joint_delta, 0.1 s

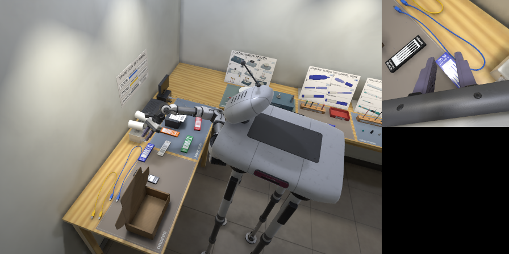R joints 73 83 -77 114 -70 64 -29, 728 13 167, 27 66 -70, 92 -39 -2, 31. Torso joints 589. Base. Camera 65 825 1276, 29 -66 -70, -89 -45 6

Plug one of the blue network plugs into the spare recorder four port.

R434481483481514504471492 B500500500
